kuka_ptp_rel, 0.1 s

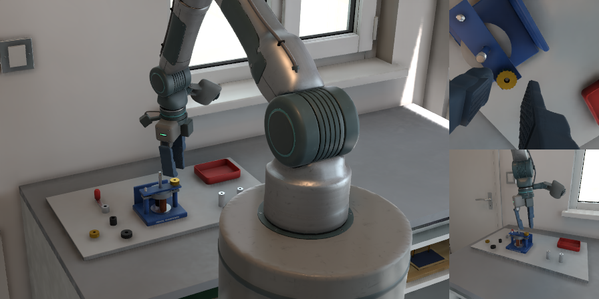R joints -1 52 99 -14 24 154, 619 -12 139, 9 -10 -99, 64 -75 14, 32. Torso joints 370. Base. Camera -915 680 977, 80 -43 -43, -47 -88 1

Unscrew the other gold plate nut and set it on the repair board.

PTP_REL {A1 -0.01, A2 0.10, A3 0.05, A4 -0.11, A5 -0.15, A6 0.13}
